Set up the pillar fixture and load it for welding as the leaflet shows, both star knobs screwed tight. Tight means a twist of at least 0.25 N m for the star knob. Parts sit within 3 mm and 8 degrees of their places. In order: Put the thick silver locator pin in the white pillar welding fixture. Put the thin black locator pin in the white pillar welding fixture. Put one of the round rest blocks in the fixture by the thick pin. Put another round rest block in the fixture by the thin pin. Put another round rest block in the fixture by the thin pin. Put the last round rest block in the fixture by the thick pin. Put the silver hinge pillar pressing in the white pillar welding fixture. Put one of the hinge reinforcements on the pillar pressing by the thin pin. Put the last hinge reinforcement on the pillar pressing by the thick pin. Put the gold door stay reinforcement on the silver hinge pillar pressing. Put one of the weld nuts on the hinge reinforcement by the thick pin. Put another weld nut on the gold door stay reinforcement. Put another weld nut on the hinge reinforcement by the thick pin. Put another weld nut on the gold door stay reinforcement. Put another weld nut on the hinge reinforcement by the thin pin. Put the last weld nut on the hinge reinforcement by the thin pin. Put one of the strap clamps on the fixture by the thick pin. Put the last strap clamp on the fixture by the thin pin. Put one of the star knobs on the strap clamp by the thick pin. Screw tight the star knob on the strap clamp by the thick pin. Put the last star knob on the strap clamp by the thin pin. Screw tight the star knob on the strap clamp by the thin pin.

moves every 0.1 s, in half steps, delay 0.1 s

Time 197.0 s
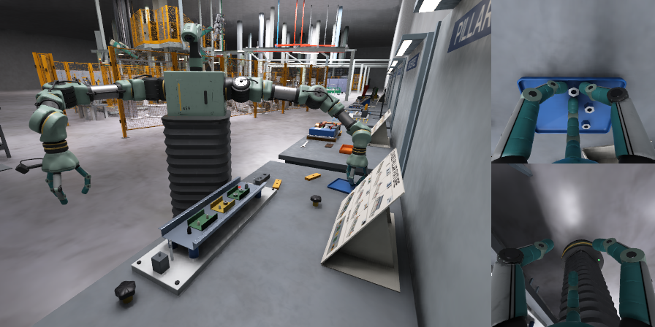C519 R355586428500600500470500595069t500458647i537521647m463521646e322510489 L635615522500600499598500479022t500519646i516491646m483491646e586514551

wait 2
Lt500497500i497501500m503502500
Lt500496500i496502500m504502500
Lt500496500m504502500
Lt500501500i499501500m504502500
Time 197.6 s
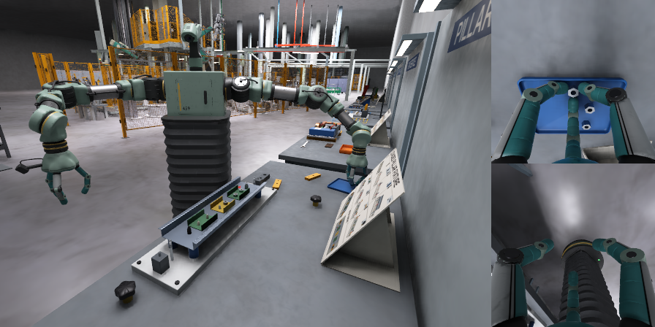C519 R355586428500600500470500595069t500458647i537521647m463521646e322510489 L635615522500600499598500479017t500517646i514492646m486492647e586514551

L498500500t500498499i497502498m504502498
Lt500493497i492505496m508504496
Lt500488495i487507493m512507493
hold
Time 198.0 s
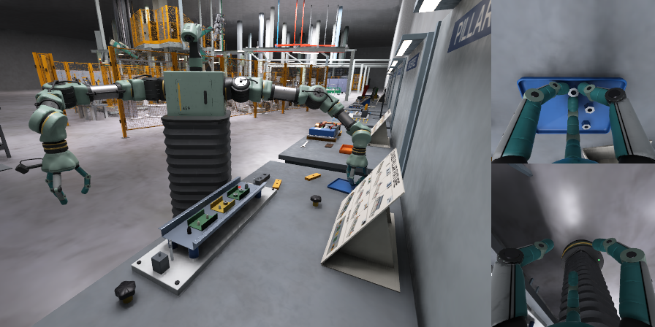C519 R355586428500600500470500595069t500458647i537521647m463521646e322510489 L635615522500600499598499479013t500516646i513493646m488493646e586514551

Lm510507494
hold
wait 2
L498476502
L496450500
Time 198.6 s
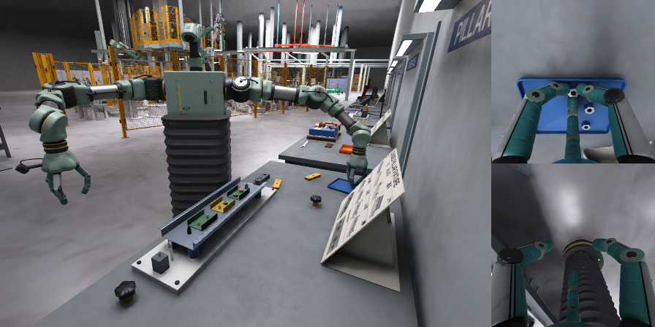C519 R355586428500600500470500595069t500458647i537521647m463521646e322510489 L635615522501600499598499478012t500515646i512493646m489493646e586514551

L486412495500504500500
L469388487500510500500
L438382471500520500500m509508494
L409392455500530500500e495444564
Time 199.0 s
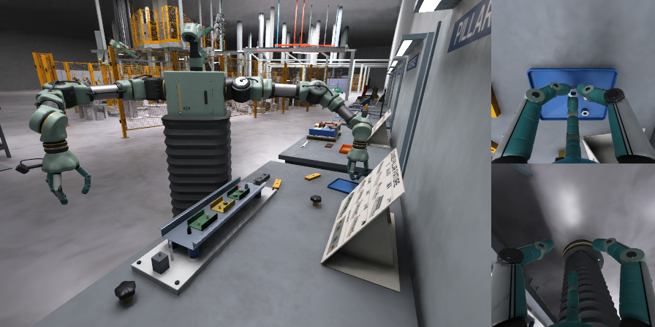C519 R355585428500600500470500595069t500458647i537521647m463521646e322510489 L631599520500600500597500474012t500515646i512493646m489493645e586504561

L381418438500540500500e494462546
L365446429500546500500
L356472424500548500500
L354488424500550500500
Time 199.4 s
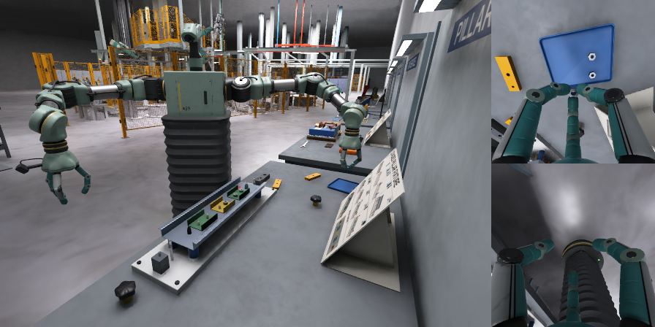C519 R355586428500600500470500595069t500458647i537521647m463521646e322510489 L611589508501600500588499452012t500515646i512493646m489493645e585498567

L352494424500550502500
L350496424500550502500
L350496424500550502500
L350496424500550500500
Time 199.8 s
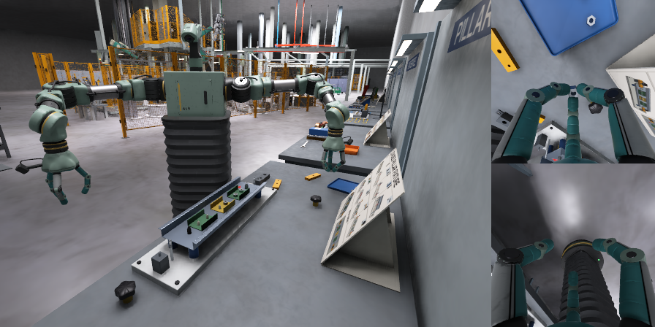C519 R355586428500600500470500595069t500458647i537521647m463521646e322510489 L590588497500600500573499431012t500515646i512493646m489493645e586501561

L352496424500550500500
L352498422500550500500
L352498422500550502500e487568391
L352498422500550502500e477564380
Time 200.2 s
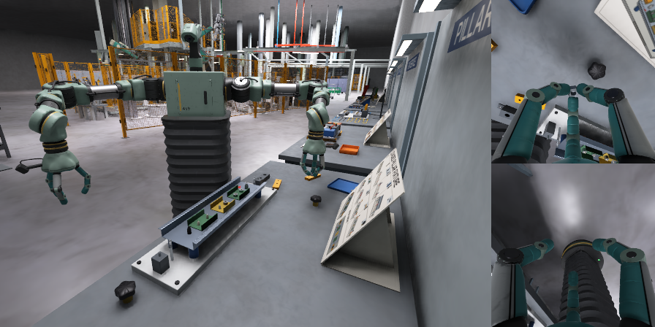C519 R355586428500600500470500595069t500458647i537521647m463521646e322510489 L566588484501600500550500414012t500515646i512493646m489493645e586511546

L352496424500550502500
L352496424498550500500
L349496426500550500500
L350496424500548500500m508508494
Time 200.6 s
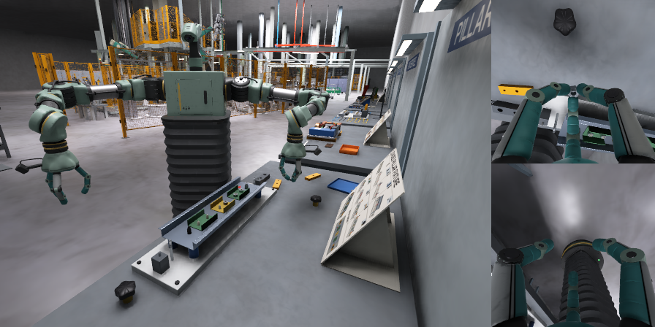C519 R355586428500600500470500595069t500458647i537521647m463521646e322510489 L538588469500600500520500402012t500515646i512493646m489493645e580520526

L352496424500548500500
L352496424498550500500
L352496424498550500500
L352498424498550500500
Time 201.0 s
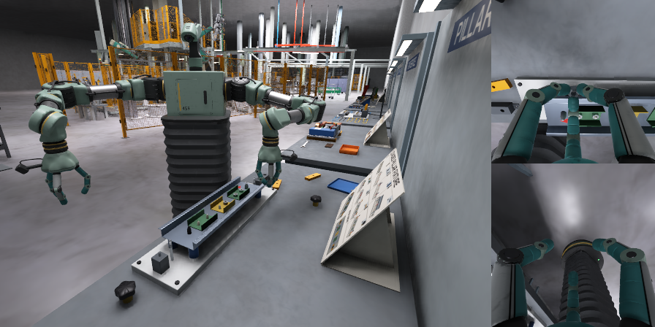C519 R355586428500600500470500595069t500458647i537521647m463521646e322510489 L517588457500600500496500400012t500515646i512493645m488494645e567526503

L352500424500550500500
L356502424500550500500
L367506431500544502500
L386510441498538502500i490507494
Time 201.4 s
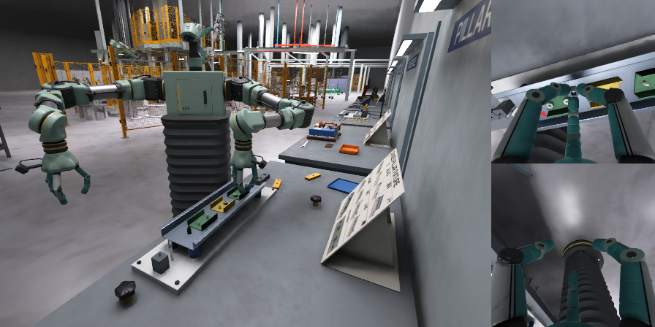C519 R355586428500600500470500595069t500458647i537521647m463521646e322510489 L493589444500600500468500405012t500515646i512493645m488494645e547527484

L415514459498528502500
L444516473498520500500
L471516488
L487514493498506500500
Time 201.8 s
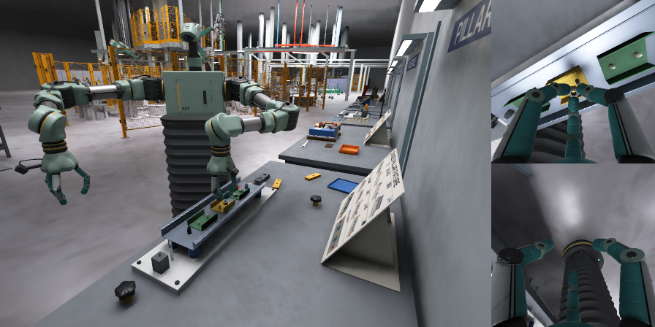C519 R354586428500600500470500595069t500458647i537521647m463521646e322510489 L478592436500600500452500412012t500515646i512494645m488494645e536528477

hold
hold
hold
hold
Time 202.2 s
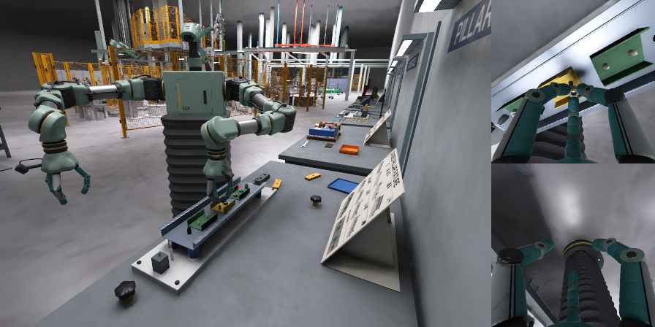C519 R355586428500600500470500595069t500458647i537521647m463521646e322510489 L477593436500600499451499413012t500515646i512494645m488494645e535529477

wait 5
L506498504
hold
Lt500490495i490507494m508507496
hold
hold
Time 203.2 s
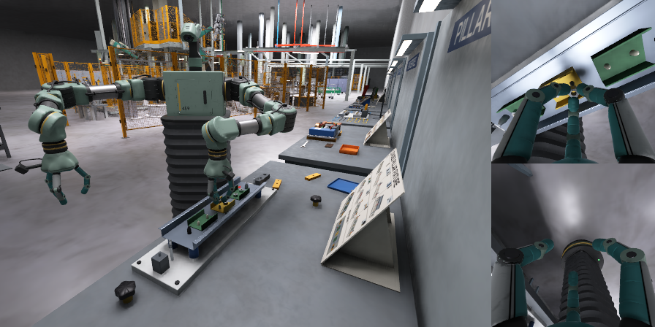C519 R355586428500600500470500595069t500458647i537521647m463521646e322510489 L478593436500600499451499413012t500515646i512494645m488494645e536529477

L502500504
L504504504
L506508506502500502500
L508510505
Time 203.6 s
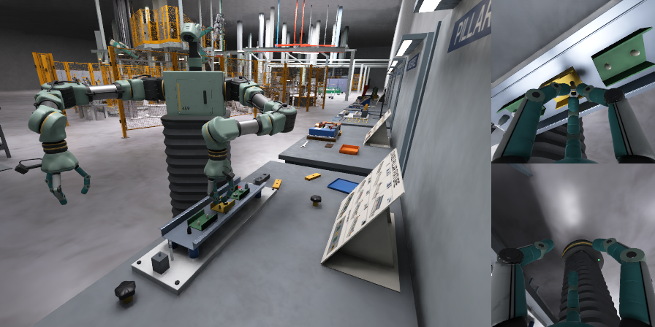C519 R354586428500600500470500595069t500458647i537521647m463521646e322510489 L478594436500600500451500413012t500515646i512494645m488494646e536529478

L506512504
L504512502
L502514504
L502514504
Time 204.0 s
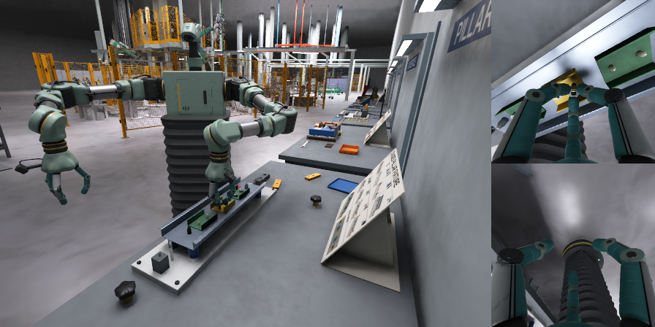C519 R355586428500600500470500595069t500458647i537521647m463521646e322510489 L479596437499600500451500413012t500515646i512494645m488494646e536531478

L502510504
L502506502
hold
hold
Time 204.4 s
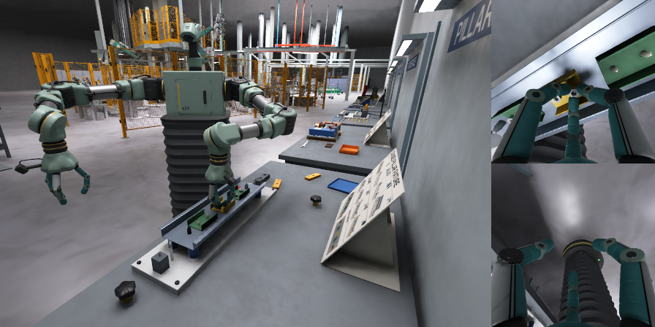C519 R354586428500600500470500595069t500458647i537521647m463521646e322510489 L478598437499600500451500413012t500515646i512494645m488494646e536532478

hold
Lt500495497i495504497m504504497
Lt500499500i500500501m501500500
L504498502t500501500i501499500m499499500
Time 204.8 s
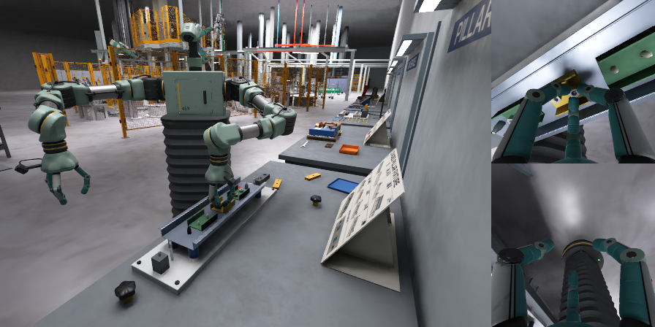C519 R354586428500600500470500595069t500458647i537521647m463521646e322510489 L479598437499600500451500413013t500517646i512494646m487494646e536532478

Lt500502500i502499500m498499500
hold
hold
Li503499500m499499500
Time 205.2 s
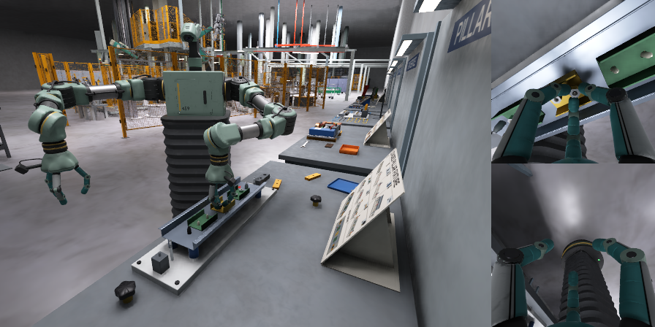C519 R354586428500600500470500595069t500458647i537521647m463521646e322510489 L479598437499600500451500413015t500518646i511494645m486493646e536531478

Li504498501
L504486502
L506466504i504498502m498499501
L529450514498506500500i504498502m499499501
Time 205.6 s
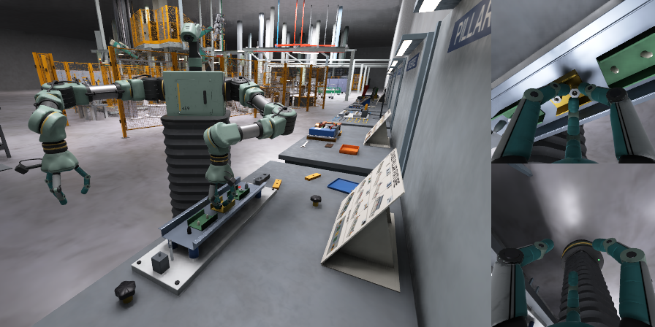C519 R355586428500600500470500595069t500458647i537521647m463521646e322510489 L479595437499600500451500413019t500518646i515492646m485493646e536531478

L566448531498514500500m498499501
L608458549500524500500m499499500
L638472561500530500500m499499500
L653484568500534500500t500501500m499499500
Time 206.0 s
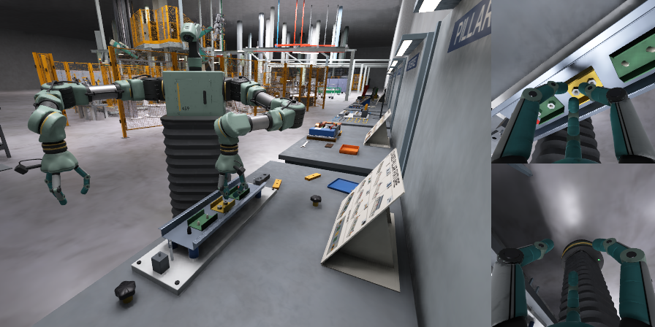C519 R354586428500600500470500595069t500458647i537521647m463521646e322510489 L493589443499600500442499418020t500518646i516491646m484492646e550524485

L659494569500536500500
L659496571500536500500
L657498571502536500500
L657498571502536500500
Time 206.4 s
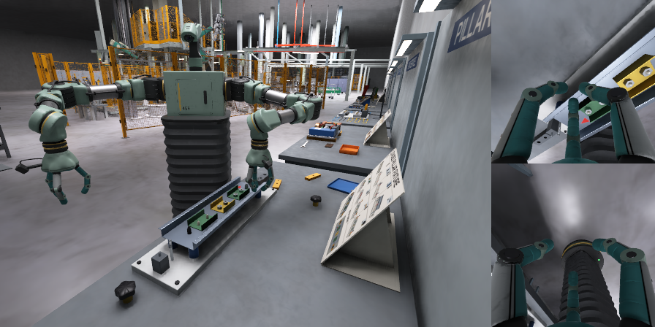C519 R355586428500600500470500595069t500458647i537521647m463521646e322510489 L519589454499600500427499432022t500519646i516491646m483491646e569519504

L657498569500536500500
L657498569500536500500
L657498571500536500500
L657498571500536498500
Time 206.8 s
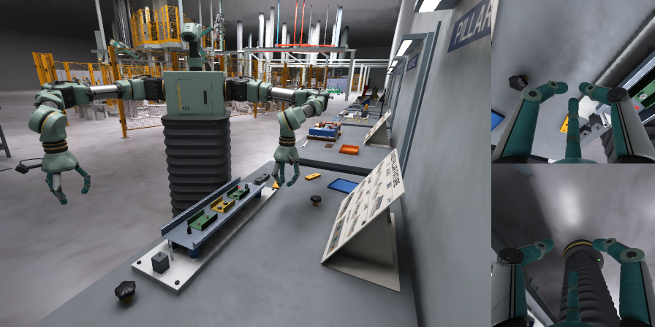C519 R355586428500600500470500595069t500458647i537521647m463521646e322510489 L548589467499600500413499450022t500519646i516491646m483491646e580514525

L657498571500536498500
L657498571500536498500
L657498571500536500500
L657498571500536500500
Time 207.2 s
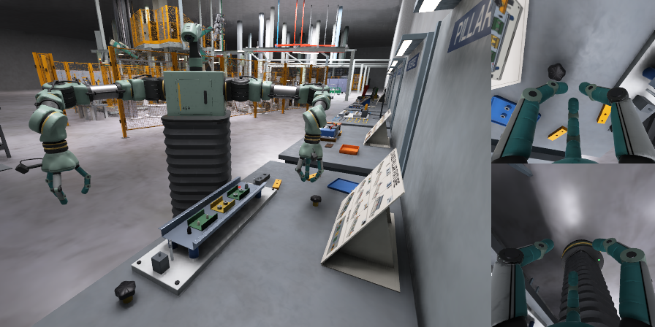C519 R355586428500600500470500595069t500458647i537521647m463521646e322510489 L574589478499600500405499469022t500519646i516491646m483491646e585510544

L655496571500536500500
L655498571498536498500
L655498571498536498500
L655506569498536498500
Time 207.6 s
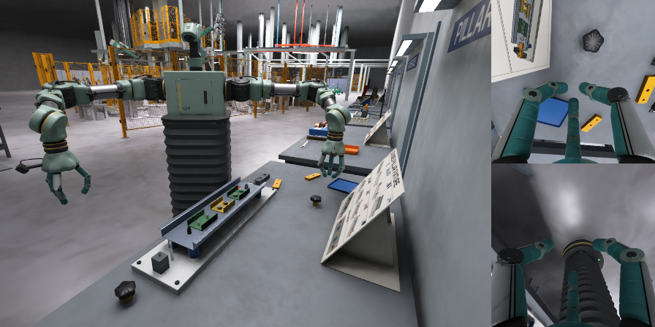C519 R355586428500600500470500595069t500458647i537521647m463521646e322510489 L600589490499600500401499489022t500519646i516491646m483491646e586507555

L653518568500536498500
L638540561500534498500
L612562551500528498500
L577572536500520498500
